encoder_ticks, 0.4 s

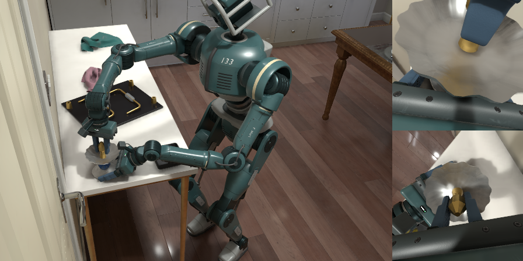R joints 91 12 -94 56 -87 87 8, 587 -82 111, 0 0 -100, 58 -82 0, 27. L joints 31 2 -41 79 -154 41 -5, 588 -81 15, 64 -60 -49, -68 -73 0, 94. Torso joints 377. Base. Camera 1119 964 1066, -55 -58 -60, -75 67 4
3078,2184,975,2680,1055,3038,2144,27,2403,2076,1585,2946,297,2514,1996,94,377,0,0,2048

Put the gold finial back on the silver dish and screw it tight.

3077,2177,971,2667,1059,3035,2732,0,2405,2076,1581,2938,302,2513,1991,84,377,0,0,2048
